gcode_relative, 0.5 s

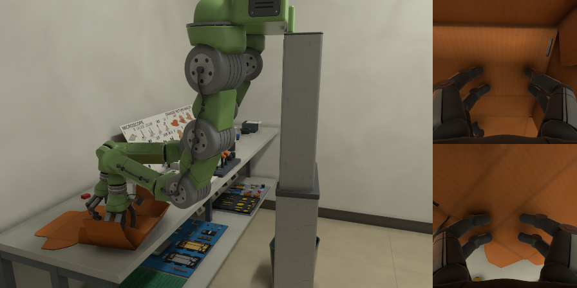R 585 -47 8, 12 8 -99, 63 76 14, 44, tips 18 -30 130, 18 30 131, -18 30 130, -18 -30 131. L 462 55 15, 2 0 -100, -2 100 0, 69, tips 18 40 145, 18 -45 144, -18 -35 144, -18 53 145. Base. Camera -128 992 596, 25 -94 -25, -97 -25 -2

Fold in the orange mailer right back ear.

T1 G91 G1 X2.6 Y-74.5 Z30.3 A0.3 B0.3 C0.5 S43.7
T2 G91 G1 X0.0 Y0.0 Z0.0 A0.0 B0.0 C0.0 S54.0
